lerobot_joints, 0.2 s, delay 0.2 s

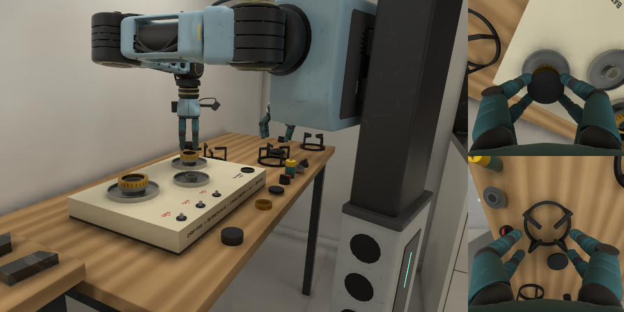R joints 74 76 -86 119 80 -81 28, 398 -308 104, 0 0 -100, 96 27 0, 70, tips 19 -43 131, 19 43 131, -19 43 131, -19 -44 131. L joints 89 28 -98 99 88 -82 31, 451 63 125, 0 0 -100, -77 64 0, 39, tips 19 27 130, 19 -28 131, -19 -28 131, -19 27 131. Torso joints 712. Base. Camera -288 666 361, 65 -71 -28, -73 -68 3
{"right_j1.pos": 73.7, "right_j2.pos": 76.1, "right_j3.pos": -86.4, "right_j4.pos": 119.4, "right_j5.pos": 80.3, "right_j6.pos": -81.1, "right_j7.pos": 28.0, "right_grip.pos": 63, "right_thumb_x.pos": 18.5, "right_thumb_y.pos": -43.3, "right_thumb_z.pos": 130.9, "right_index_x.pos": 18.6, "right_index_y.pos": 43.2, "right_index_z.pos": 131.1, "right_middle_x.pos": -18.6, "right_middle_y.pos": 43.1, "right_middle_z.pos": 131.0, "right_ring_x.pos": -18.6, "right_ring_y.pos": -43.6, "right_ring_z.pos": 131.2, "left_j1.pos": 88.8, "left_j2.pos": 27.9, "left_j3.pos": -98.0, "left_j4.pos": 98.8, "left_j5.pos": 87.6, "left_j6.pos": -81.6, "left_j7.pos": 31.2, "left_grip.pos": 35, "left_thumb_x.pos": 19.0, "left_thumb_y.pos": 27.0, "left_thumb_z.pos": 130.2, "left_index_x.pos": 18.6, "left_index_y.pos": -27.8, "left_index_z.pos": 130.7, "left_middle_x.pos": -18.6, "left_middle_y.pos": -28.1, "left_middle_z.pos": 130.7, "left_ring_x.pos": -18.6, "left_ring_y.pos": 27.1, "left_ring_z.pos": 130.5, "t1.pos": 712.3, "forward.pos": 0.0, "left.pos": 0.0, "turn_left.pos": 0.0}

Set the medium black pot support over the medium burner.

{"right_j1.pos": 72.3, "right_j2.pos": 73.6, "right_j3.pos": -92.0, "right_j4.pos": 115.9, "right_j5.pos": 76.8, "right_j6.pos": -75.0, "right_j7.pos": 27.7, "right_grip.pos": 52, "right_thumb_x.pos": 18.5, "right_thumb_y.pos": -38.8, "right_thumb_z.pos": 130.9, "right_index_x.pos": 18.6, "right_index_y.pos": 38.5, "right_index_z.pos": 131.1, "right_middle_x.pos": -18.6, "right_middle_y.pos": 38.0, "right_middle_z.pos": 131.0, "right_ring_x.pos": -18.6, "right_ring_y.pos": -38.3, "right_ring_z.pos": 131.2, "left_j1.pos": 86.7, "left_j2.pos": 27.2, "left_j3.pos": -99.3, "left_j4.pos": 98.0, "left_j5.pos": 85.4, "left_j6.pos": -79.5, "left_j7.pos": 31.5, "left_grip.pos": 21, "left_thumb_x.pos": 18.6, "left_thumb_y.pos": 9.9, "left_thumb_z.pos": 124.8, "left_index_x.pos": 18.6, "left_index_y.pos": -1.1, "left_index_z.pos": 120.9, "left_middle_x.pos": -18.6, "left_middle_y.pos": 0.1, "left_middle_z.pos": 120.7, "left_ring_x.pos": -18.6, "left_ring_y.pos": 1.3, "left_ring_z.pos": 120.9, "t1.pos": 713.5, "forward.pos": 0.0, "left.pos": -0.1, "turn_left.pos": 0.0}
